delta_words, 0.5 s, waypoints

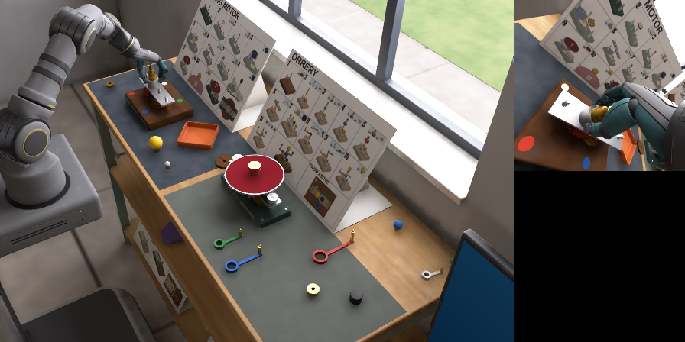R -319 947 1490, 2 100 -8, 96 0 29, 29, tips 13 18 105, 20 59 105, 5 60 105. Base. Camera 1043, 0 66 75, 100 0 0

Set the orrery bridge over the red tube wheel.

R down 1 tipaway 1 open 11t500494500i500506500m500506501 B500500500
